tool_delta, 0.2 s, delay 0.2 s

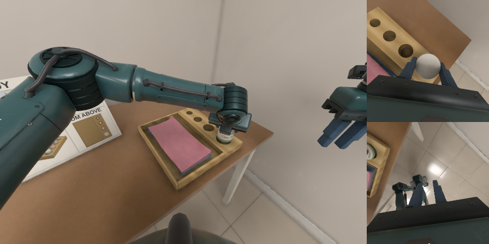R 345 221 214, -1 100 0, 99 1 -15, 26. L 159 308 370, 26 79 56, 91 0 -42, 55. Base. Camera 405, 0 61 79, 100 0 0

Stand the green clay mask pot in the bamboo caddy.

R500500500 L486498519500500500491 B500500500
